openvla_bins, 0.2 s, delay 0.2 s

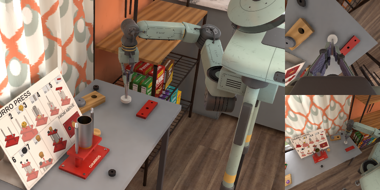R -70 -77 1941, -7 84 55, 98 -5 20, 9. Base. Camera 1147, 7 -84 -55

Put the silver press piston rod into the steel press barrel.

123 113 95 128 128 128 0 128 128 128
